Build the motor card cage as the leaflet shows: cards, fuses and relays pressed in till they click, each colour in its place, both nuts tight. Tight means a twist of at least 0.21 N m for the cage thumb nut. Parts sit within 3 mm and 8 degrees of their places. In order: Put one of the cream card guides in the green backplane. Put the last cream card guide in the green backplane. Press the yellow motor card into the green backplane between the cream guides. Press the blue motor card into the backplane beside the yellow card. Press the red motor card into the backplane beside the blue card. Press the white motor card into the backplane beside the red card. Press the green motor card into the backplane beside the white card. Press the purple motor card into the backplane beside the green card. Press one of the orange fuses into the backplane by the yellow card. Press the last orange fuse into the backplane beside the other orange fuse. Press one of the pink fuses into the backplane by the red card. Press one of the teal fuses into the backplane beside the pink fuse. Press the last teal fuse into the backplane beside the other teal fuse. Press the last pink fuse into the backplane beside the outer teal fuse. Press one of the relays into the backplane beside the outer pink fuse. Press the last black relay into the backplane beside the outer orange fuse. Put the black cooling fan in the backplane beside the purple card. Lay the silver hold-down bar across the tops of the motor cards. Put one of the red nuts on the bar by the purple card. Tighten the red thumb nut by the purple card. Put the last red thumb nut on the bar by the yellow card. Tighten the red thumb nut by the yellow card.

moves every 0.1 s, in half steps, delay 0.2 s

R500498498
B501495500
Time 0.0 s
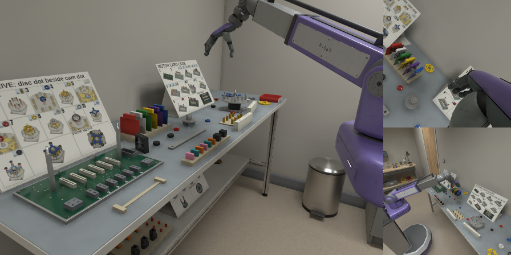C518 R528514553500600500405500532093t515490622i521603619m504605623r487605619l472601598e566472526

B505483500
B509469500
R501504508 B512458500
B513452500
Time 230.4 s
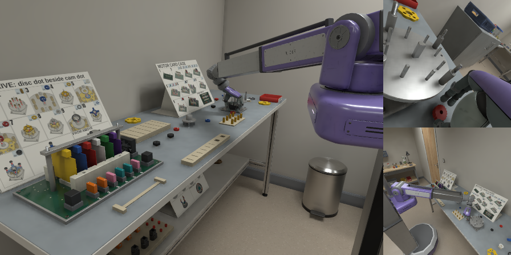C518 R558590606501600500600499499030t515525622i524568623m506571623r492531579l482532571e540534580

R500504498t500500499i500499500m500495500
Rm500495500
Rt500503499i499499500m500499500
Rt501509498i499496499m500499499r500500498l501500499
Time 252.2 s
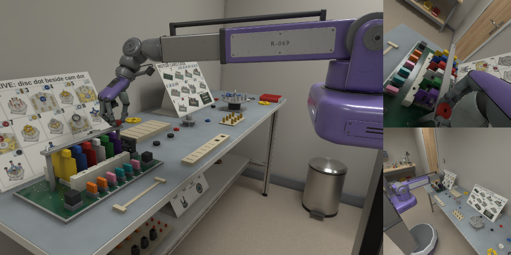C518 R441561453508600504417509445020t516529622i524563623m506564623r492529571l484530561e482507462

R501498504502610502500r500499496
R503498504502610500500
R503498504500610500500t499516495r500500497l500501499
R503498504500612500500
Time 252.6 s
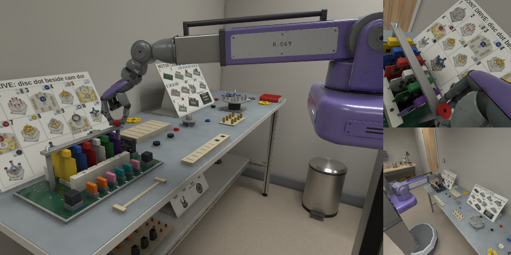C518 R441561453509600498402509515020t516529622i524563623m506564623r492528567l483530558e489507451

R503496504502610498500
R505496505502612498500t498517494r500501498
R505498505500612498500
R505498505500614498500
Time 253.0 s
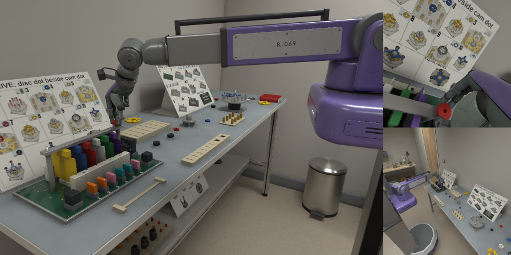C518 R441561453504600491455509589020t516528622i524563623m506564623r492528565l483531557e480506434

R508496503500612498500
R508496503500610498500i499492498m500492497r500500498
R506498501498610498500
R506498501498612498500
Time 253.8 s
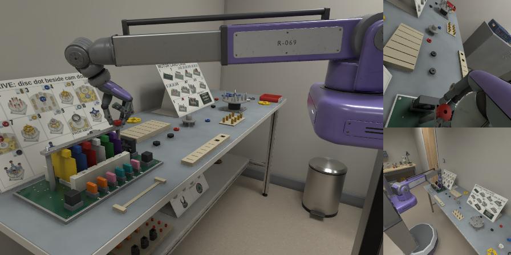C518 R441561454492600497588509547020t513528622i524561622m507564623r492529564l483531557e448507437

hold
R502498500500500500500
Rt503518494i498494499m499491497
hold
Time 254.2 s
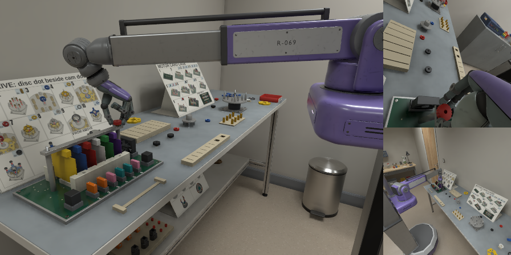C518 R441561454492600497589508546020t512528622i524561622m507564623r492529564l483531557e447507438

hold
R502498500500500500500
hold
hold
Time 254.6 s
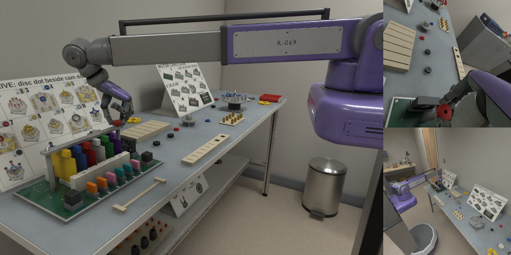C518 R441561454493600497589508546020t513528622i523562623m506564623r492529564l483531557e447507438

hold
R504498501498494502500t502513496i499495499m500493497
R504496501496488501500t500504499i500499500m500498499r500500499
R504496501498486502500t500499500i500501500m500501500r500500501
R504498501500482500500r499500500
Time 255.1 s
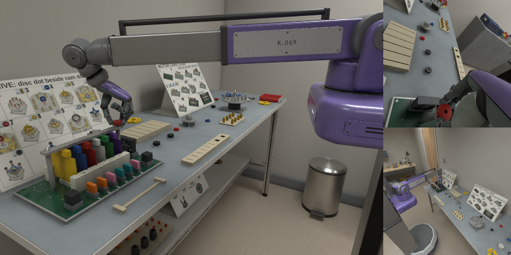C518 R441561454492600497588508547020t513528622i523562623m506564623r492529564l483531557e448507437

R504496501500462500500t499500500i500501500m500501500r500500499
R502496502500436500500t499500500m500502500r500500499
R502494502500412502500t499497499i500503500m500504500
R502494502500396502500t500495500i499509500m500506500r500500503l500500502
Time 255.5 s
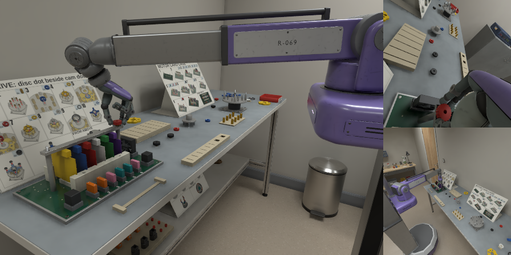C518 R441561454493600494578509562024t514525622i524563623m506565623r492529565l483531557e451507435

R500494502502386502500i500509500l500500508
R500496500502386502500t501499500i500505500r499501509l500500506
R500498500500386502500t501502500l500501508
R502498500500386502500r499501504l500501505
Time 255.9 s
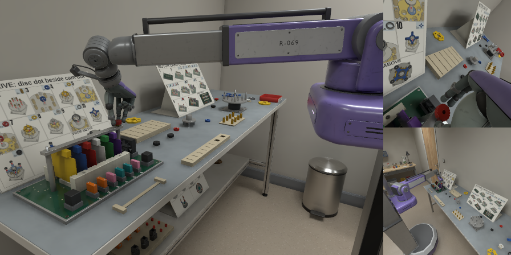C518 R441561454499600491516509598035t514521622i523571623m506571623r493529567l483531559e466506430

R502496500499388504500r500501503l499502504
R500496500499386504500r500501503l500501502
R500496500499388504500l500501502
R502496500499390504500r500501502l500500503
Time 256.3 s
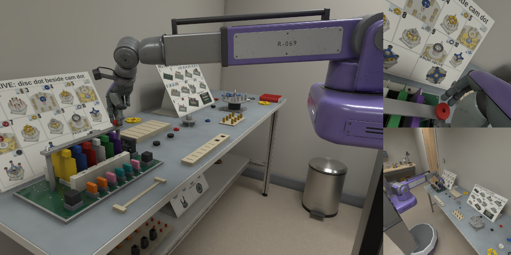C518 R441561453507599493436510576034t515523622i524572623m506572623r492530575l482532567e483506437

R502498502498388504500l500500503
R502498502498386502500l500500501
R502496500498388502500l500500501
R502496500498388502500
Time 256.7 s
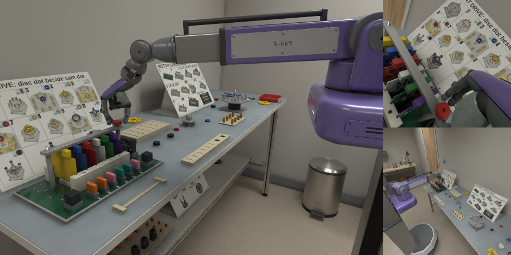C518 R441561453510600500401510502034t515523622i524572623m506572623r492531578l482532570e488506451

R502496500498386502500
R502496500496386501500
R502498500496386499500
R502498500498386498500
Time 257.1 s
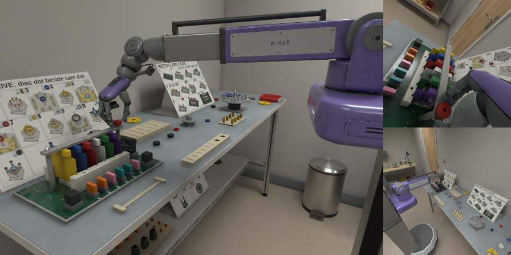C518 R441561453506600508432510427034t515523622i524572623m506572623r492531578l482532570e479506465

R504498501500386498500
R504500502500386498500
R504500502500386498500
R502500502500394498500
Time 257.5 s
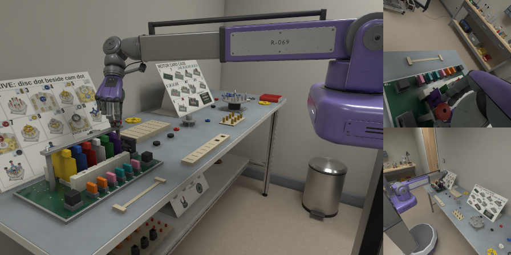C518 R441561453497600509521510403034t515523622i524572623m506572623r492531578l482532570e455506468

R502498500500434498500
hold
hold
hold
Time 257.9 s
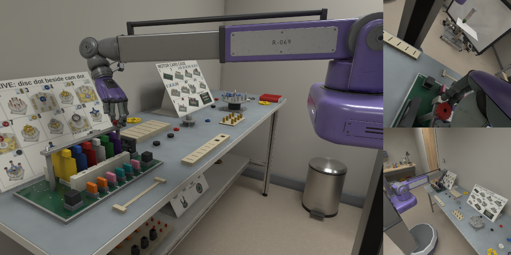C518 R441561453493600506572509432034t515523622i524572623m506572623r492531578l482532570e447507461

R502498502500504500500t500504500i500493500m500496500
R502498502500510500500t500505500i500491500m500495500
R504498501500512500500t500505500i500491499m501495500
R504498501498512500500t500504500i500492499m501495500
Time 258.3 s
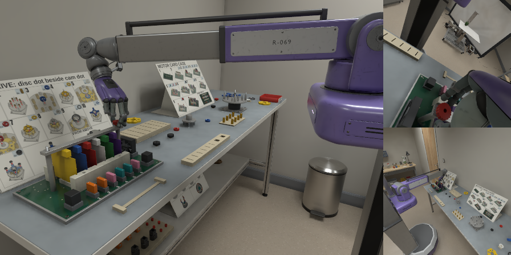C518 R441561453493600506573509432032t515524622i524571624m506571623r492531578l482532570e447507461

R502498500498512500500t500499500i500498500m500494500
R502498502500516500500t501502500m500499500
R502498502500538500500t501509497i499496499m499496498r500500498l501500499
R500498502500564500500t502516495i499492498m499493496r500499496l501499496
